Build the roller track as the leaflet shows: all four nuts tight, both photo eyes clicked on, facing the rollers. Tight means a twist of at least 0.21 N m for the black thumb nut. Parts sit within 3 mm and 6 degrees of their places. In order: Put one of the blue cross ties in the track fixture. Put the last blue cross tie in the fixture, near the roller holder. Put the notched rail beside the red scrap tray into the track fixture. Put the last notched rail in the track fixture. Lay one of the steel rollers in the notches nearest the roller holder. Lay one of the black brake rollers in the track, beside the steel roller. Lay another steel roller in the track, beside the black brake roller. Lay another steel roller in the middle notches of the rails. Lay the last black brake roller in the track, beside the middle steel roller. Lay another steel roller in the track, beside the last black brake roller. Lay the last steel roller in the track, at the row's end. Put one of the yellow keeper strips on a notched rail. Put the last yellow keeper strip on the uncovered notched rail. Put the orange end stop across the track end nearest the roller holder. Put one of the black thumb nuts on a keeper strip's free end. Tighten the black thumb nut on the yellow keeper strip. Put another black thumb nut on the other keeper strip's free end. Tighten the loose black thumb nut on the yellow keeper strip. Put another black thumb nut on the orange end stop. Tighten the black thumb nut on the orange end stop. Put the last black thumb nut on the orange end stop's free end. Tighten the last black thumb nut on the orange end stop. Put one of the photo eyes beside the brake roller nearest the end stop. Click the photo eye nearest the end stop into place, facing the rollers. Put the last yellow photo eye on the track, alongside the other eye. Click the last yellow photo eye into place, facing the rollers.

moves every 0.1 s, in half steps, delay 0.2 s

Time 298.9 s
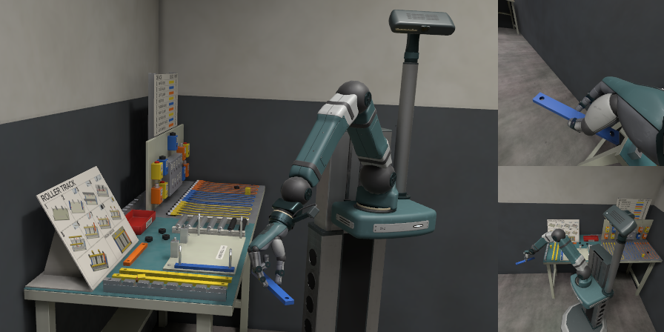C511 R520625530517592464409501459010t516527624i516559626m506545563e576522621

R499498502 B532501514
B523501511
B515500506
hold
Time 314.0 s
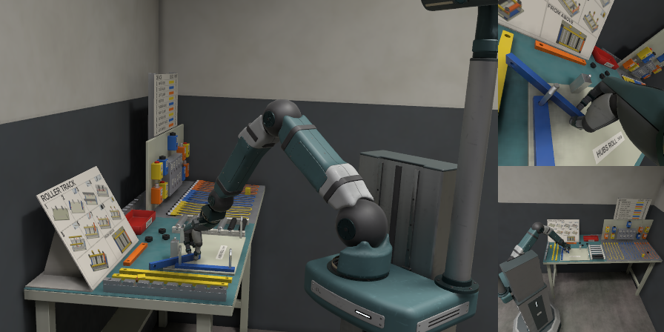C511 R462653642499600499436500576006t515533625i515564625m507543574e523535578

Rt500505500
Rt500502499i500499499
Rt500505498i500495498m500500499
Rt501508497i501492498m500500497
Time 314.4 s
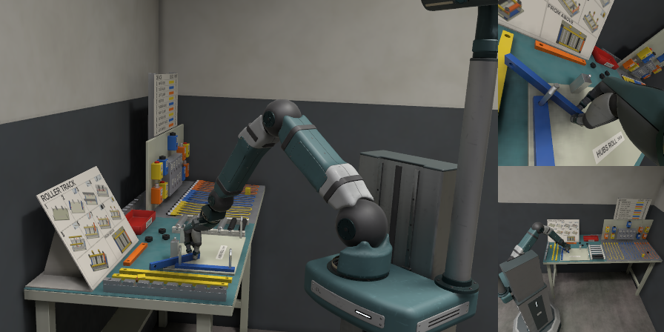C511 R462652642499600499436500576000t515538625i516560626m507543574e523535578

Ri501493498
Ri501492498m500500497
Rm500500497
Rm500500497
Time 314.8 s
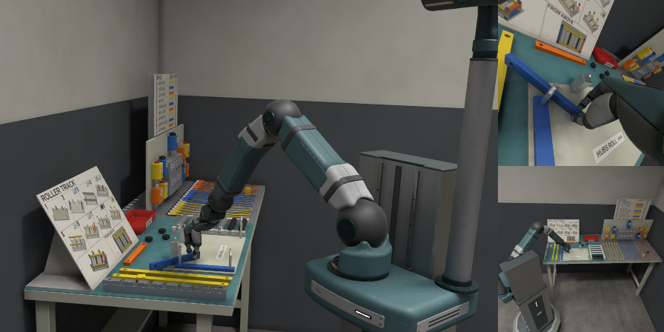C511 R462653642499600499436500576000t515538624i516559625m507543572e523535578

Rm500500497
hold
Rm500500497
R503500502
R508500506501500498500m500500497
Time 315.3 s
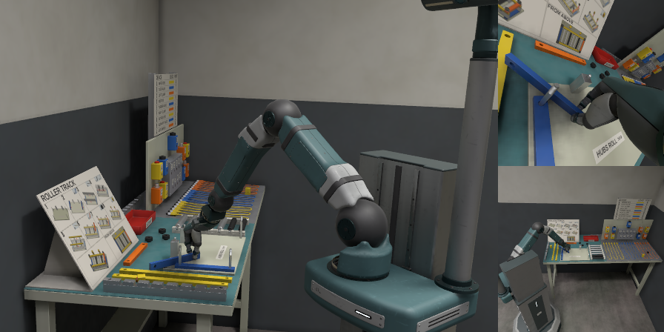C511 R462653642499600499436500576000t515538624i516559625m507544568e523535578

R517500514502500497500
R527500521502500497500m500501498
R533500526504500495500
R536500529504500495500
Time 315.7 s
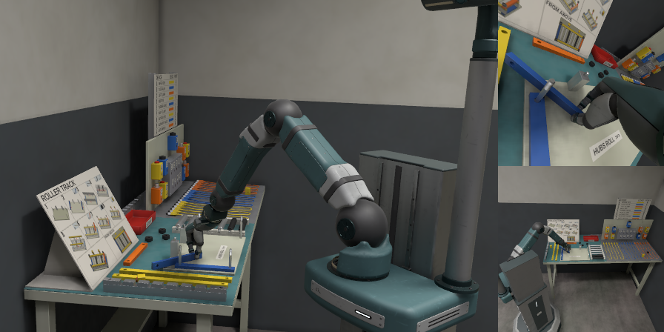C511 R464653644500600500435500576000t515538624i516559625m507544564e524535579

R537498530504500495500
R537498530504500495500
R537500527504500495500
R540500527502502497500
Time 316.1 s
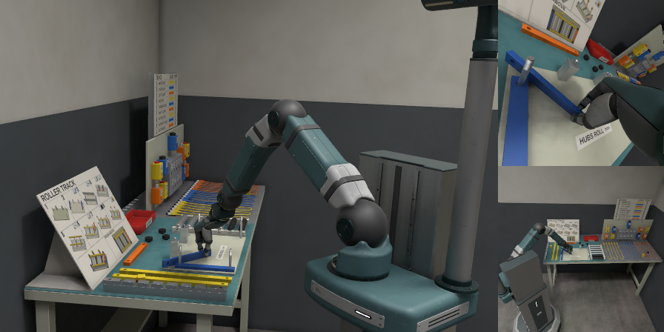C511 R471653650503600503436500576000t515538624i516559625m507545564e526535581

R540500524501504498500
R542498524501506498500
R543498519500508500500
R546500513499512502500
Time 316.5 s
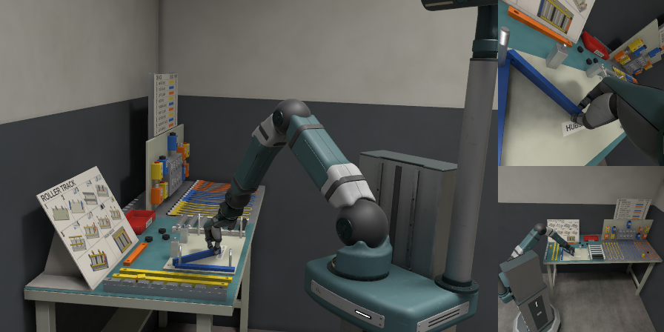C511 R479653655505600504437500578000t515538624i516559625m507545564e530534583

R545500508496516505500
R547500502497518507500
R546500493495522509500
R544498487493526512500
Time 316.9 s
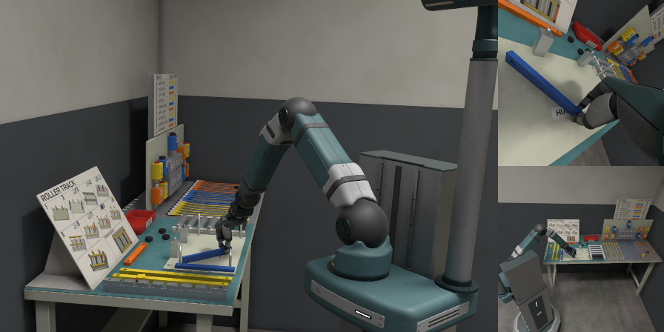C511 R488653657503600502445500583000t515538624i516559625m507545564e533533585

R537498483493526512500
R527500486494520511500
R516500490498512506500
hold
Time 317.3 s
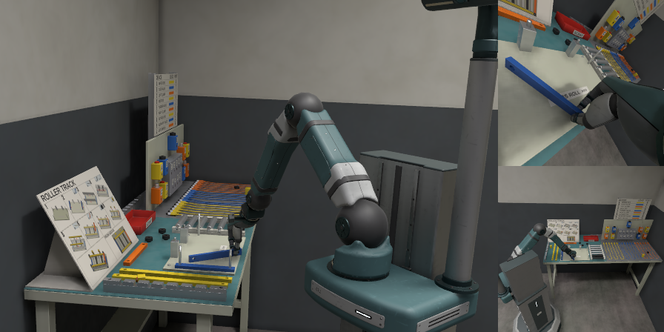C511 R495653654495600498459500591000t515538624i516559625m507545564e537530584

hold
hold
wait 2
R503500493498506503500
R508500483497512507500
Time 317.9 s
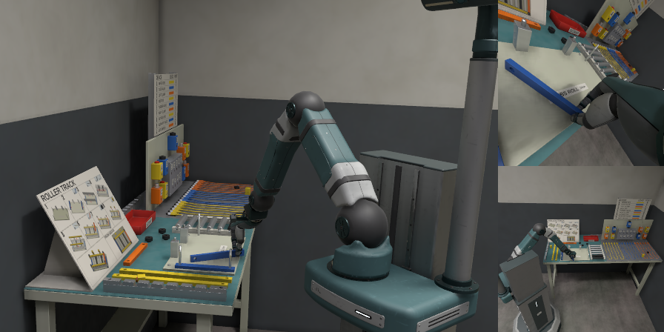C511 R497653653493600498462499593000t515538624i516559625m507545564e538529583

R512500472496520515500
R514498463495526519500
R512500459494530523500
R511500460496530525500
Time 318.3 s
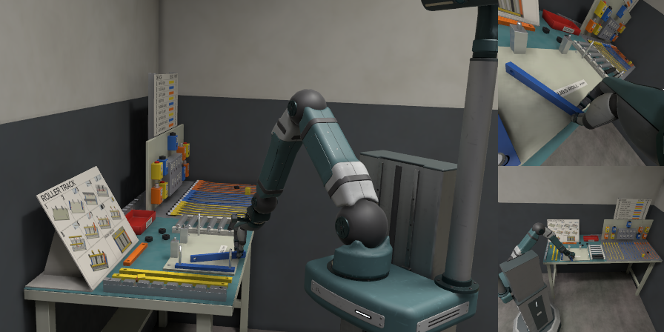C511 R498653649486599496472499596000t515538624i516559625m507545564e539528582

R508500468495524522500
R506500477496518515500
R503502487
R502500494500502503500
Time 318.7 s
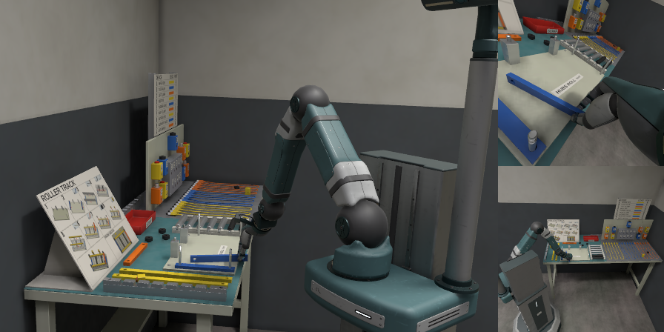C511 R500652642470595497491500600000t515538624i516559625m507545564e540525580

hold
R500498500500500500500
hold
R499500502
hold
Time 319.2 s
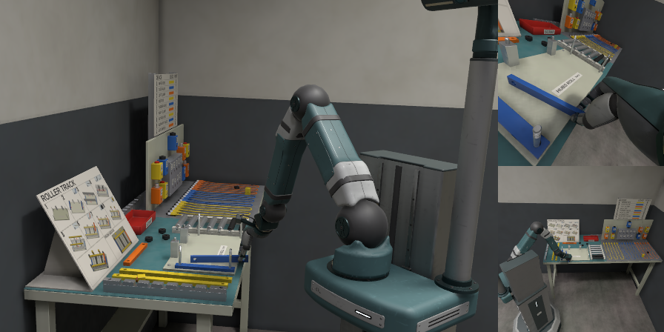C511 R500653641467595498493500600000t515538624i516559625m507545564e540525579

hold
R500500497
R501500496
R499500494
R501498496
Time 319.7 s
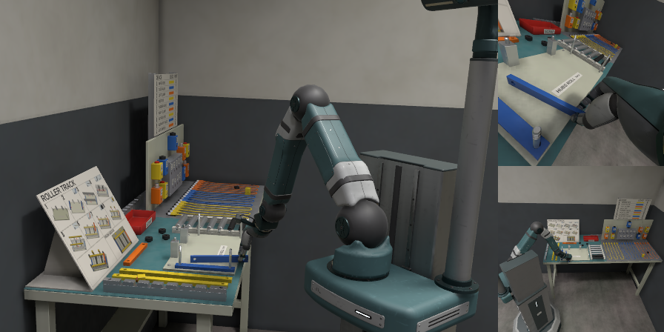C511 R500653641468595497493500600000t515538624i516559625m507545564e540525579

R500498497
hold
hold
Rt500504499i501496499
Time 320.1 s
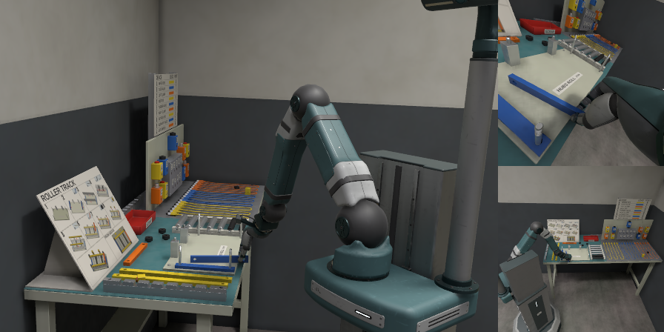C511 R500653640467595497493500600000t515538625i516559626m507545564e540525579

Rt501500500i500499500
Rt500498500i500502500
Rt500496500i499504500
Rt500488499i500510499m500500502
Rt500482500i500516500m500499505
Ri500511500m500499504
Rt500492500m499499507
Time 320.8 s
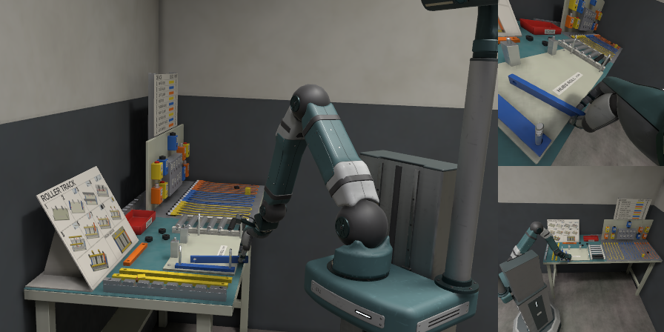C511 R500652640467595497493500600011t515530624i515566625m507545565e540525579

hold
Rm500500505
hold
hold
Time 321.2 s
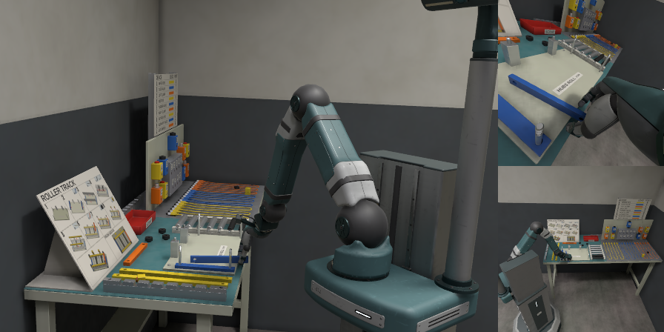C511 R500652640467595497493500600025t515519624i515575626m506543572e540525579

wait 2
R494500501500500503500
R483496502
R467492507499500504500
R448488510499500507500
R438490510500500510500
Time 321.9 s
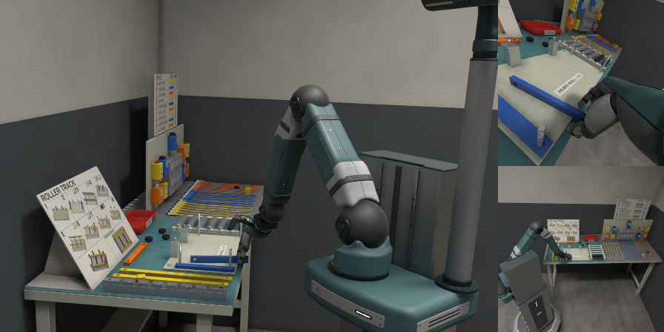C511 R499652640466594498493500600026t515519624i515575626m507543574e540525579

R440492508500500510500
R455496508499500507500
R474498510
R487498510
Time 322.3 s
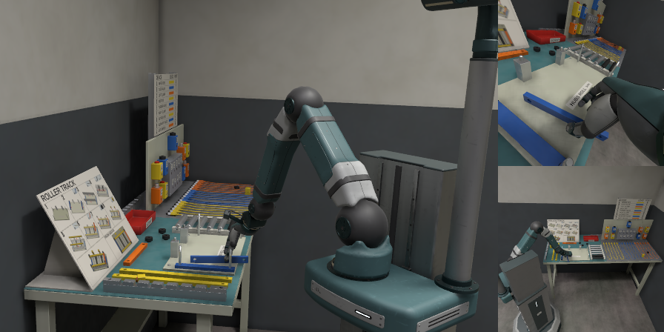C511 R487650642461592497493500600026t515519624i515575626m507543574e536526579

R494500511
R498500512
R500498513
R501486508
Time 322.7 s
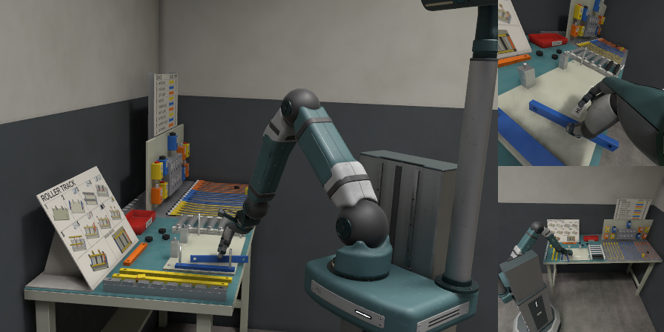C511 R484650644460591497493500600026t515519624i515575626m507543574e534528579

R501468498500500500500
R502456488
R503458484499500502500
R500470487
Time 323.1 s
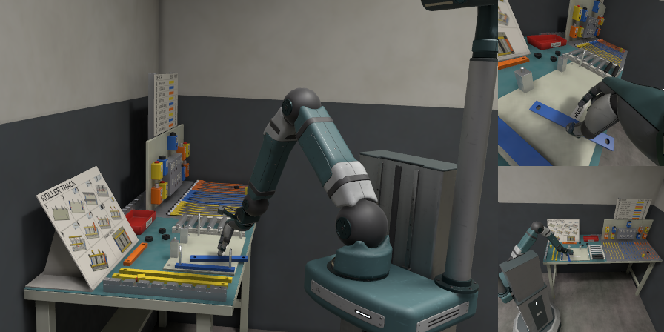C511 R484647646460592497493500600026t515519624i515575626m507543574e535526578

R501486493
R500496497
hold
hold
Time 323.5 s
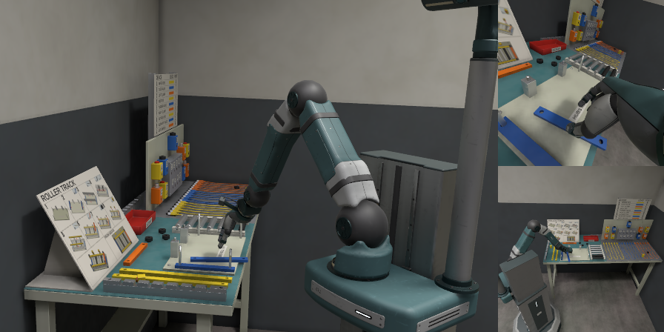C511 R484641643459591497493501600026t515519624i515575626m507543574e538522574

hold
Rt500505500i500495500
hold
Rt500505500i500495500
Rt500502500
Rt500506499i500493499m500500498
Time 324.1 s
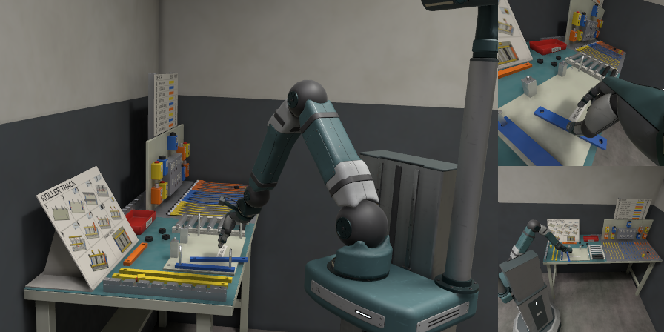C511 R484641643459591497493501600021t515522624i515571626m507543574e538522574

Rt500501500i500498500m499500500
Rt500505499i500495499m500500499
Rt500499500i500502500m500500501
R498514499m500500501
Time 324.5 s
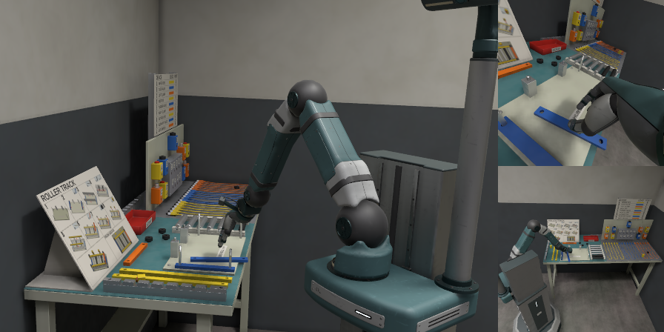C511 R484641643459591497493501600013t515527624i516566625m506543573e538522574

R498542493498498499500
R496562492
R498560496
R501544498
R501526498
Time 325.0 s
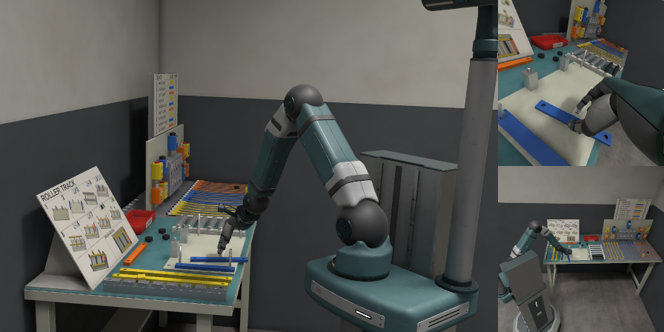C511 R483648642460592496492501600015t515526624i516568625m506543574e535526577

R500512500
R500506500
Ri499501501
Ri499502501
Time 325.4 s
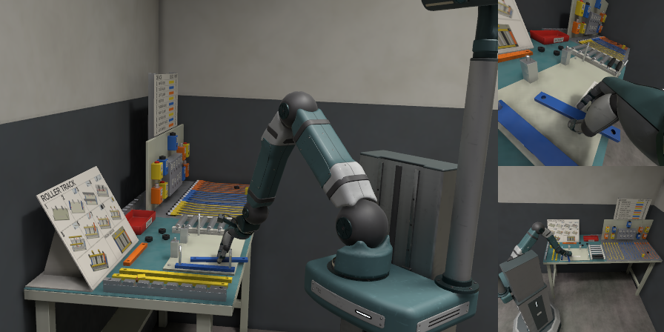C511 R483654642460591496492501600015t515526624i516567625m506543574e533529581

Rt499500501
hold
Ri499503500
Ri499503500
Ri499503500
Rt500505500i500496500
hold
Rt500506500i500495500
Rt499506500i500495500
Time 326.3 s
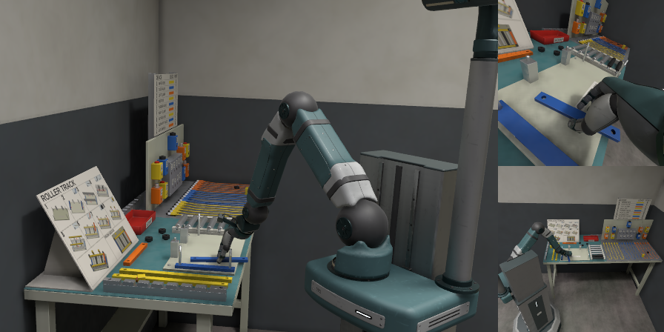C511 R483653642460591496492501600014t515527625i515568625m506543574e533529580

Rt499506499i500495500
Ri500496499
Rt500513496i502488496m500500498
Rt501521493i503481493m500500497
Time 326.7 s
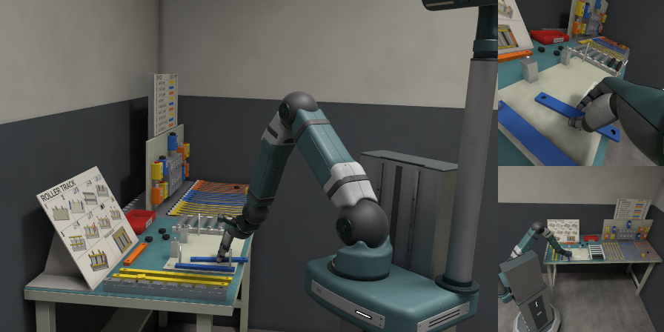C511 R483653642460591496492501600009t516530625i515564626m506543574e533529580

Rt501522492i503480493m500500497
Rt501523492i503480493m500500497
Rm500500497
R500504500t501519493i503483494m500500497
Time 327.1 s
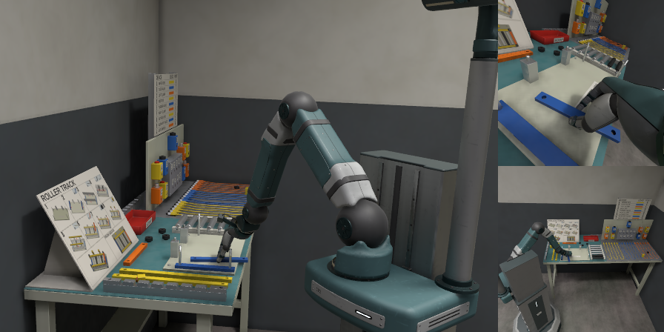C511 R483654642460591496492501600007t516532625i515563625m506544571e533529581

R500498500t500517494i502485495m500500497
R500484500t500515495i502487496m500500497
R502462501t500512497i502490497m500500497
R502434501t500507498i501494498m500500497
R502408501t500506499i501495499m500501498
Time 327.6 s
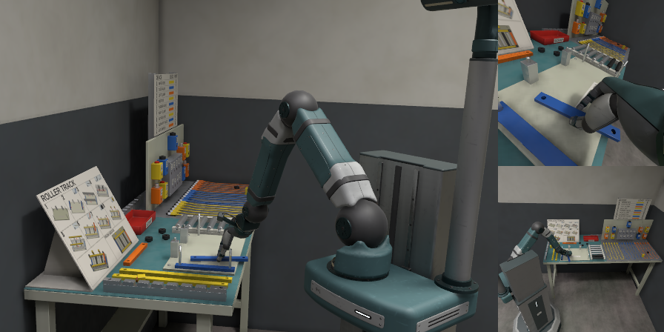C511 R483652642460591496492501600007t515532624i515563625m506544566e533529580

R499400507t501507498i501493498m500501500
R498406522500502500500t501508498i501492498
R498426544500504500500i501491498
R496450569500508500500t501509498i501490498m500500499
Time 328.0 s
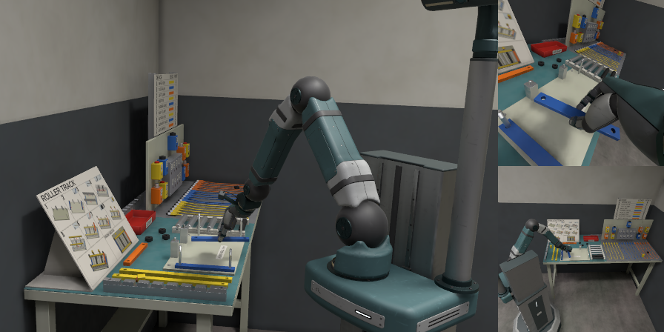C511 R484634643460592496493501600008t515531625i515564625m507545564e539520571

R496472592499510502500t501510497i501490497
R496488607499510502500i501489497
R496494614500510500500m500500499
R497496618500510500500
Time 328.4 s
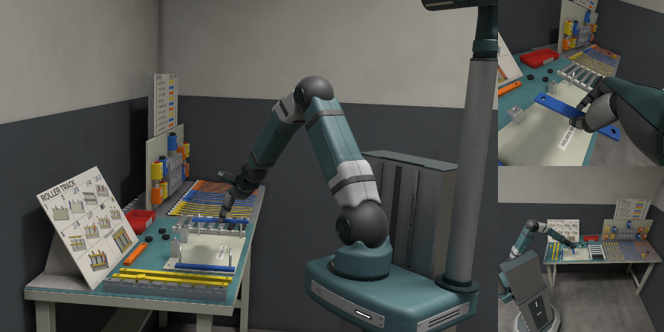C511 R482625658459591498498502600008t515531625i515564626m507545564e541519572

R497496618500510500500
R499498617500510500500
R498500614502508501500
R499504610502508501500
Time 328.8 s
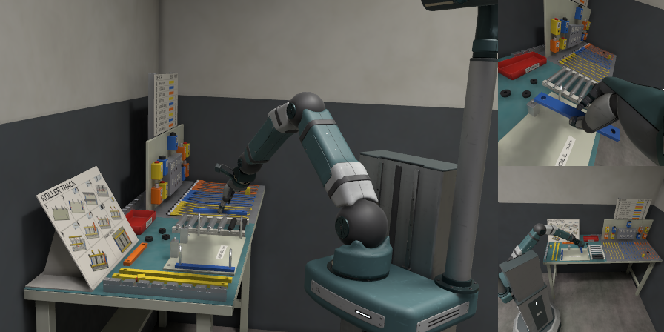C511 R481624682459591499505503600008t515531624i515564626m507545563e539530584

R499516584502506501500
R501532547502504501500
R503534515
R503520502
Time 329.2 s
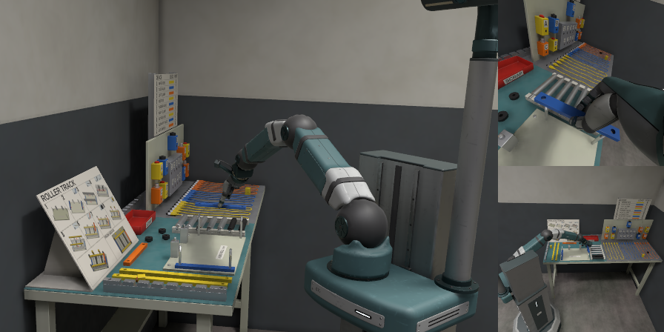C511 R480626701459591500509504600008t515532624i515564626m507545563e537545596

hold
hold
hold
hold
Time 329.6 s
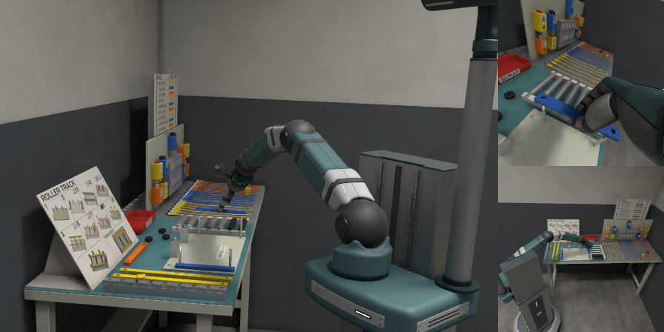C511 R481630702459591501510503599008t515532624i515564626m507545563e536549598

R500504497499502502500
R498510496
hold
hold
hold
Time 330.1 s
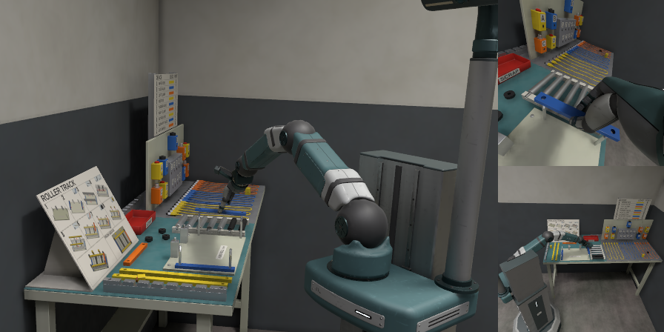C511 R480631702458591501510504599008t515532624i515564626m507545563e536549598

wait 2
R500502500497502500500
R500506500
R500508500
R500508500
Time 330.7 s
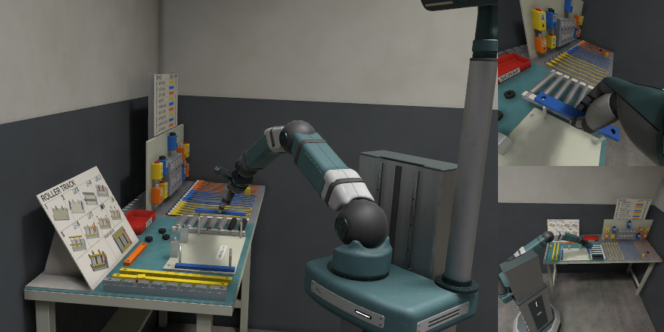C511 R480631702458591501511504599008t515532624i515564626m507545563e536550598

R500510500
R500510500t502510497
R500508500
R500504500
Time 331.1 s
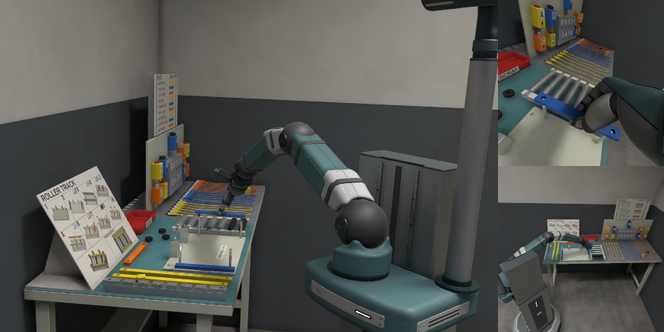C511 R480633702458591500511505599008t515532624i515564626m507545563e536551598

hold
hold
hold
R501512498
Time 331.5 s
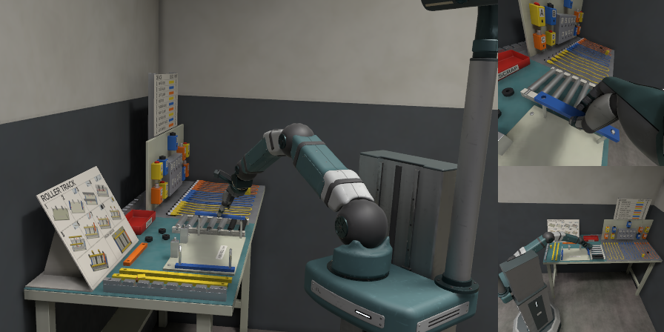C511 R480634702458591500511505599008t516531624i515563626m507545563e535552599

R501528498
R501550498501498498500
R500562500
R501568498501498498500
R501562498
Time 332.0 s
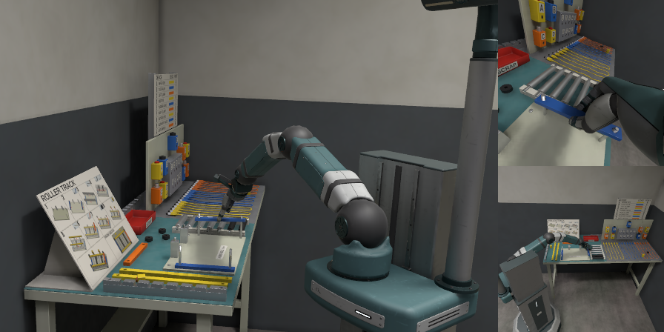C511 R480640702458591500511505599008t516531624i515563626m507545563e535554600

R500544500
R500526500
hold
R503502500
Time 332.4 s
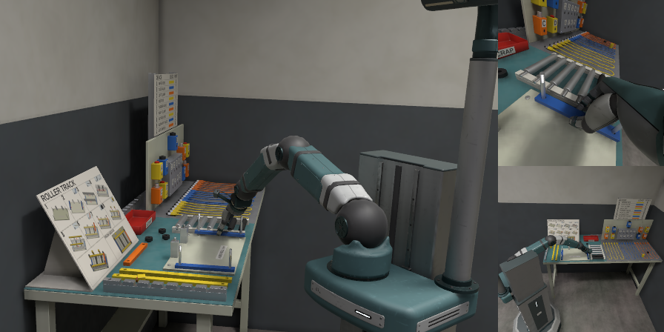C511 R480652702459591500510504599008t516532624i515564626m507545563e534561602

hold
hold
hold
Rt501505499i501495499
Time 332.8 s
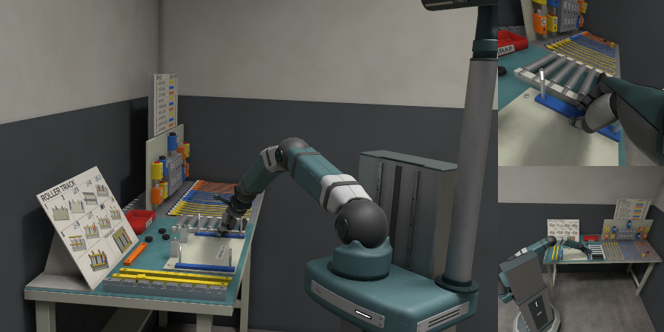C511 R481653702459591501510504599008t516531624i515563626m507545563e534562602

Rt499500500i500499500
Rt500498500i500502500
Rt500496500i500505500
Rt501496500i500506500
Rt500497500
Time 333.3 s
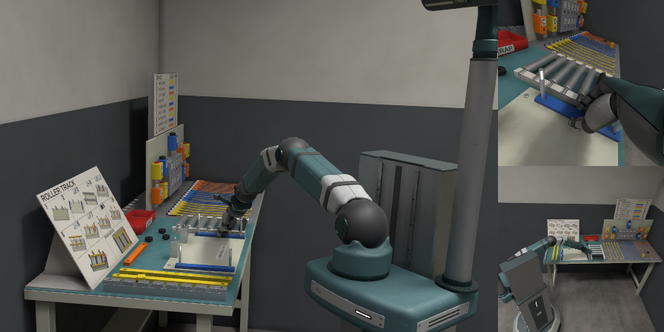C511 R481653702459591501510504599010t516529625i515564626m507545563e534562602

hold
Ri499506501
Ri499507501
Ri498508501
hold
Ri498509501
R499498502
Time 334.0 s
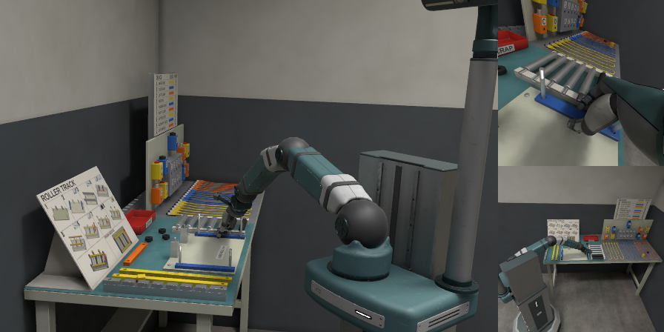C511 R481653701459591500510504599015t516526625i515566625m507545563e534562602

R500492503i499510501
R500478503
R500464503i499509500
R499446502
R499432502i500499500m500499502
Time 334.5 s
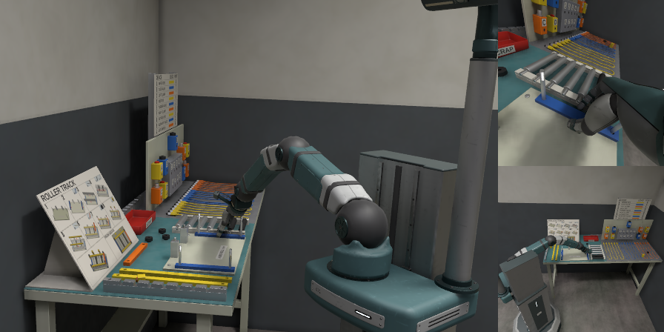C511 R481652701459591500510504599017t516526625i515570626m507545563e534561602

R500420500i501494500m500499506
R500410500t499500500i501493500m500498507
R500416500m500500506
R500438500m500500505
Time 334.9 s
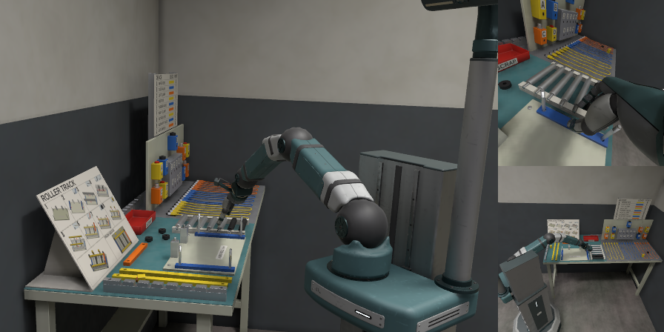C511 R481639702459591501510504599018t516525625i514573626m507544565e535553600

R499466502m500501504
R499486502
hold
hold
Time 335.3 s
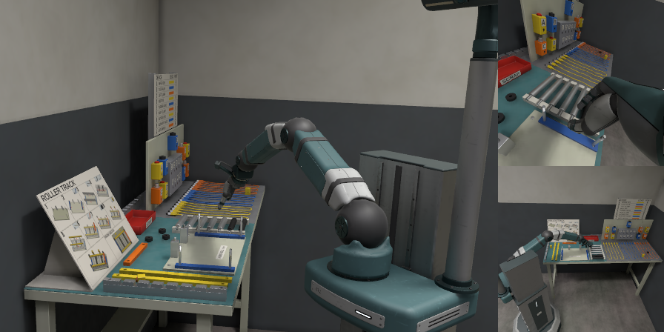C511 R481626702459591501510504599016t515525625i515569626m507543573e536547597

hold
hold
B498500502
B494500507
B487500515
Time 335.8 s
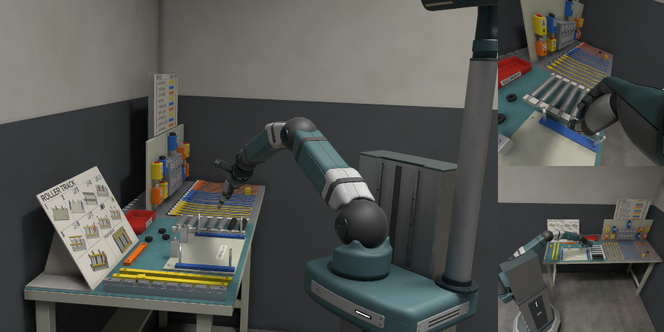C511 R481625702459591500510504599016t515525625i515569626m507544574e536547597

B479500525
R500500500 B471499534
B465499542
R498500499 B458498548
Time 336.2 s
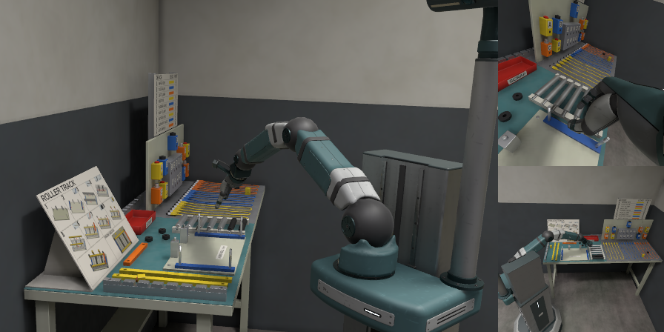C511 R477625701459591498505504600016t515525625i515569626m507544574e538547598

R498498499 B452498555
R500498500500498500500 B446497562
R500500500 B441496568
B437496573
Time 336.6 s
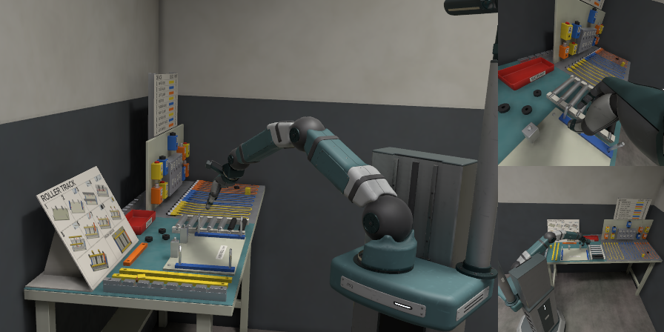C511 R468625696460591493491504599016t515525625i515569626m507544574e543547602

R500502500 B433495576
B429495581
B427494584
R498500499 B425494586
